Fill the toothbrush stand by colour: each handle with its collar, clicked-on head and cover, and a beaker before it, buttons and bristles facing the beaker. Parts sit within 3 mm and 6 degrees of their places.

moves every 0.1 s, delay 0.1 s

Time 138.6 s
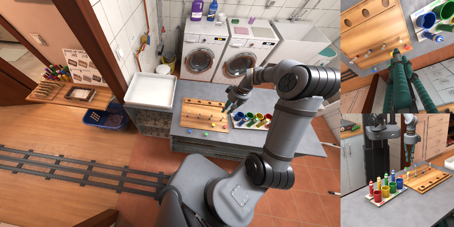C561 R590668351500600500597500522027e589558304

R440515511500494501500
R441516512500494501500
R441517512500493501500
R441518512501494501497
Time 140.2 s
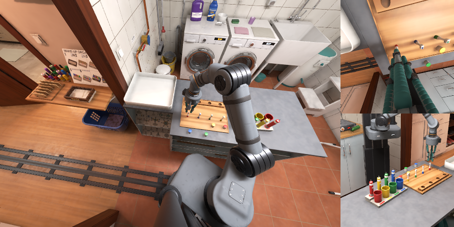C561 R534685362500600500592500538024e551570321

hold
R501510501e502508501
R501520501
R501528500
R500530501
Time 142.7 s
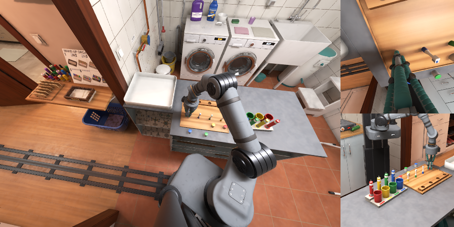C561 R534702362500600500592500538013e550582326

R525465489500504500500
R539464486499511500500
R549464485499520500500
R554468486499530500500
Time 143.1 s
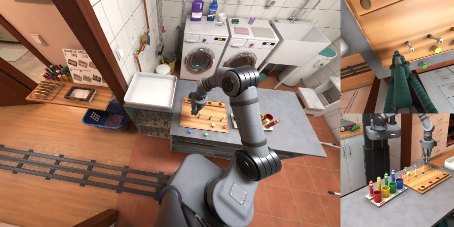C561 R547688358500600501596500527013e558572320

R555473487499537500500
R555478488499541500500
R555481490499542499500
R555483491499542499500
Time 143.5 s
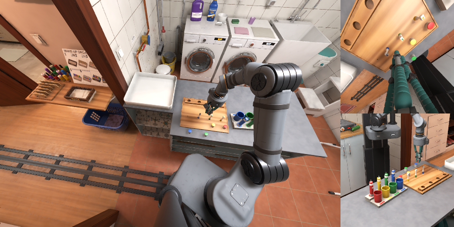C561 R570677353500600501596501472013e574561311

R555485492500542500500
R556487492500542500500
R557489493500542499500
R558490493500542499500
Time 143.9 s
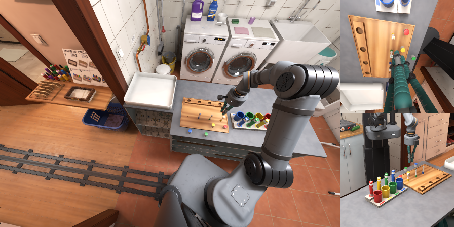C561 R594670349500600501561501421013e588558305

R557492494500542499500
R557493494501542499500
R557494494501542499500
R558495494501542500500
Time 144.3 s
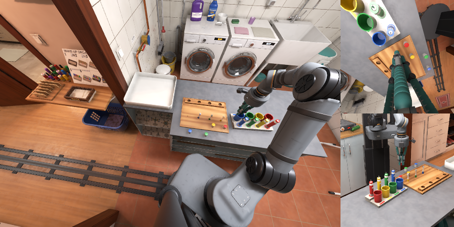C561 R619667347500600501502501400013e600558301

R558497494500542500500
R558498494500542499500
R558499495501541499500
R560500494501539499500
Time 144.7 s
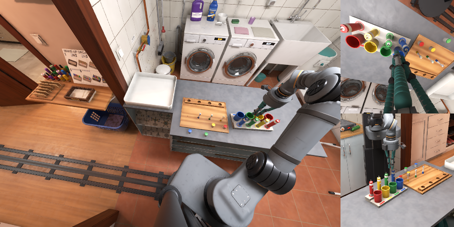C561 R644665344500600501442501418013e613563300

R563501492501535499500
R561502492501525499500
R555503492500515499500
R545503492500507499500
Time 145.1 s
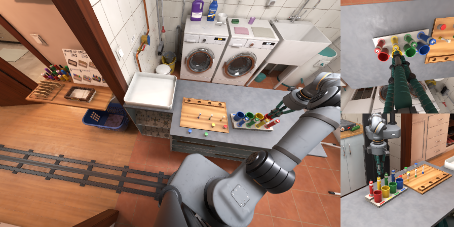C561 R670666341500600501412501452013e627575299

R535503492
R525502493501500498500
R516502494
R507501497
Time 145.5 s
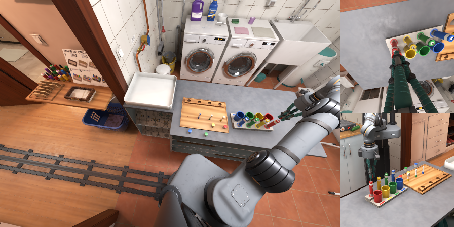C561 R684667337502600502410502456013e637590298

hold
R500500501
R500500501
hold
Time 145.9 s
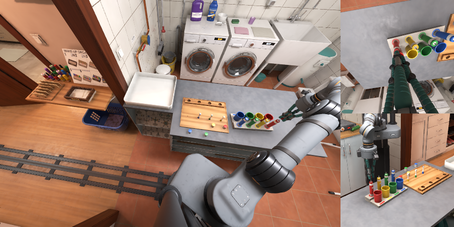C561 R685667337502600502410502456013e638590298

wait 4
R500501500
R500503500
R500504500
R500505500
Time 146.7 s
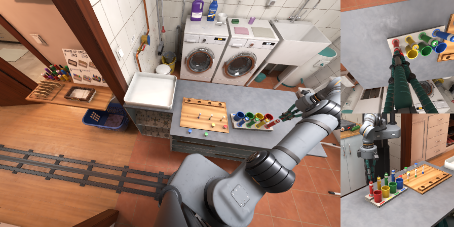C561 R685668337502600502410502456013e638590298

R500505500
R500505500
R500504500
R500504500
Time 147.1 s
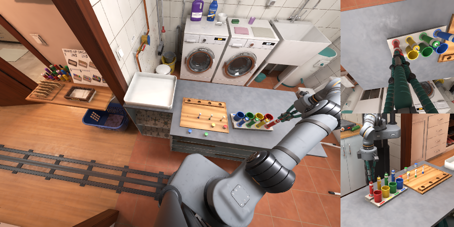C561 R685670337502600502410502456013e638591298

R500504500
R500505500
R500504500
hold
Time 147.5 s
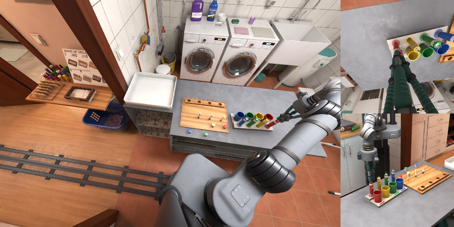C561 R685672337502600502410503456013e638591298

hold
R500505500
R500507500
R500508501
R500507501
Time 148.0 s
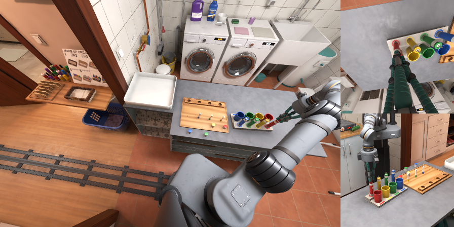C561 R685673337502600502410503456013e638591298

R500509500
R500510500
R500512500
R500512501
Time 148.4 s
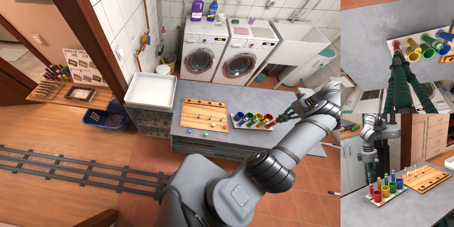C560 R685674337502600502410503456013e639592299

R500510500499500501500
hold
R500506500
R500503500
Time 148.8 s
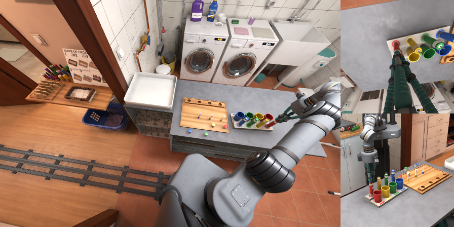C560 R685674338502600502410503456013e639593299

R500502500
hold
hold
hold
R500500500
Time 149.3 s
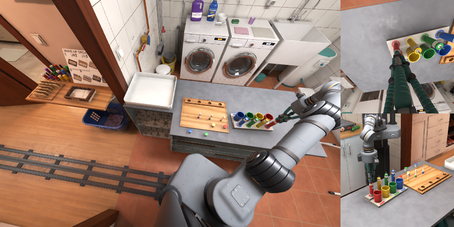C561 R685674337501600501410502456013e638593299

hold
hold
hold
R501500500500500500511
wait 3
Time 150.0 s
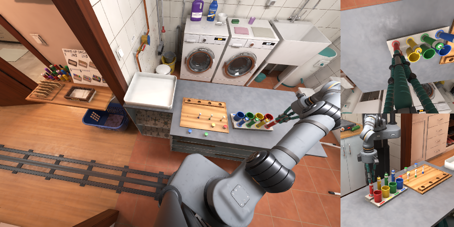C561 R685674337501600501410502456020e638593299

hold
hold
R500490501
R499478501
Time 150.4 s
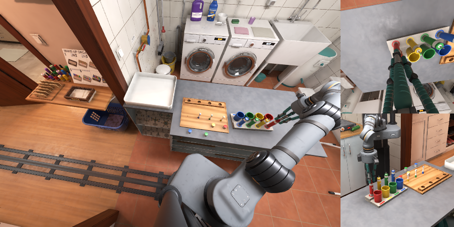C561 R685674337501600501410502456024e638593299

R499466500500500499500
R499460499501500499500
R496461500
R490468501500498500500
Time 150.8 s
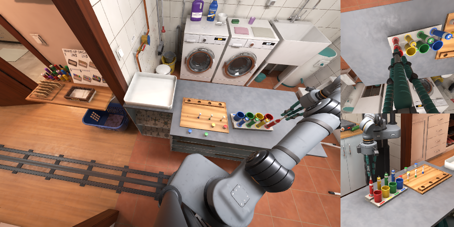C561 R684657337503600503410504456024e637587298

R475479506499490501500e486472497
R461488508498481501500e479464495
R458495507498472501500
R461501506499464500500
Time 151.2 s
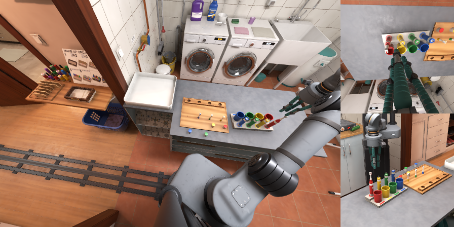C561 R673651340502600502421503439024e631577297

R464506507499459500500
R466508507499457501500
R467510507499457501500
R467512506499458500500
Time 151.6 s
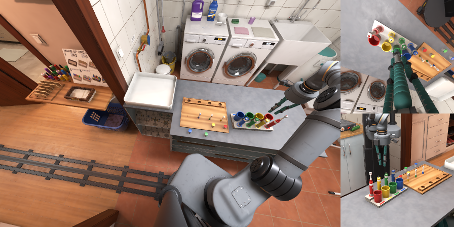C561 R658653343501600501471502404024e622567295

R468512506499458500500
R469513506499458501500
R469514506499458501500
R469515506500457500500
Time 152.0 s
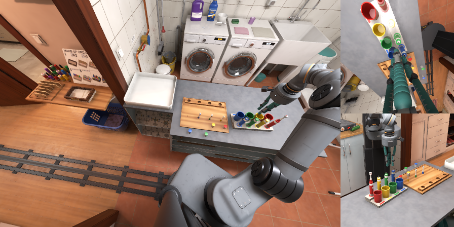C561 R642660345501600500540500409024e614564297

R469515506500457500500
R470516506499458501500
R470517506499458501500
R470518506500458501500e490506505
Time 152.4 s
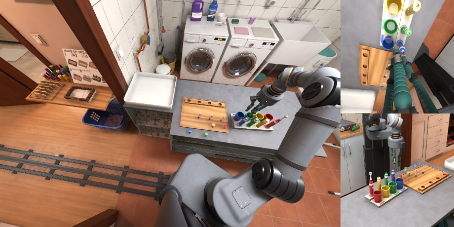C561 R630665348501600500583499444024e610564299

R471517506500457500500
R471517505500458500500
R467521506500460501500
R464525507500463501500
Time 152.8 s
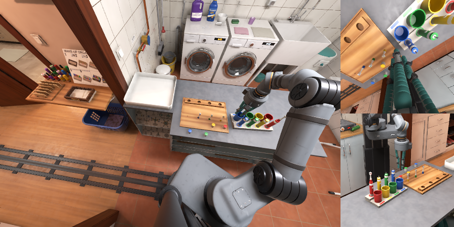C561 R616675350500600500599500511024e603567303

R466524507500473500500
R470521506500485500500
R478516504500494501500
R486511502
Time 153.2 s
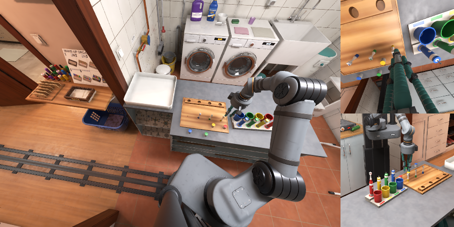C561 R604683352500600500592500538024e598570307

R493506501
hold
hold
hold
hold
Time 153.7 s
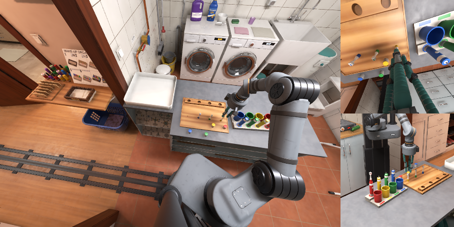C561 R601686353500600500592500538024e596572309

hold
hold
R501510500
R501520500
R501527500
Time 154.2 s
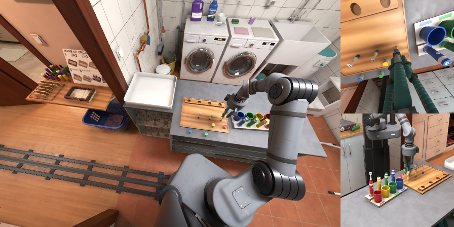C561 R601689353500600500592500538024e596573310

R500529500
R500530500
R500528500
R500522501
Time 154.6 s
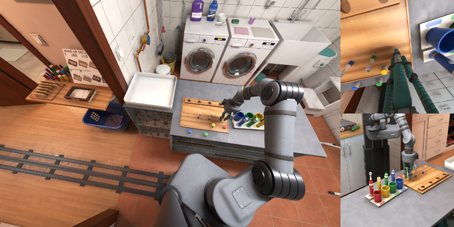C561 R601703353500600500592501538024e597583315

R500514500
R500506500
hold
R500500500
